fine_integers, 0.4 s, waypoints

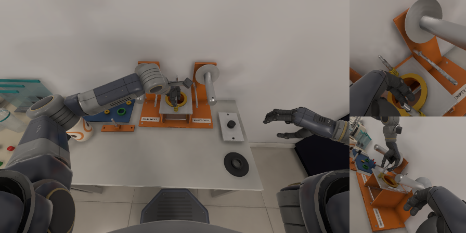R 349 -362 260, 31 35 -88, 59 66 47, 57, tips 15 11 124, 23 83 125, 6 83 126, -10 40 66, -22 39 60. L 521 -6 215, -5 -17 -98, -98 20 1, 28, tips 14 -25 125, 24 -68 126, 6 -67 125, -10 -41 60, -22 -41 54. Base. Head 0 54. Camera 106 -1 671, 58 0 -81, 0 -100 0
34888,-36241,26011,10285,27080,6744,5744,1459,1093,12414,2348,8337,12548,607,8338,12560,-1027,4025,6579,-2162,3940,5956,52115,-578,21539,18892,-23209,1540,2778,1430,-2482,12471,2411,-6787,12566,600,-6733,12499,-979,-4094,5971,-2180,-4050,5366,0,0,0,-1,9487

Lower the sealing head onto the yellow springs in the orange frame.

34891,-36285,25997,10285,27082,6734,5762,1502,1120,12450,2344,8311,12547,602,8291,12556,-1038,4044,6585,-2141,3935,5955,52080,1852,29343,18375,-23842,1991,2788,1441,-2513,12473,2411,-6860,12566,597,-6779,12498,-978,-4059,6541,-2150,-3972,5800,21,-3,-2,-5,9487
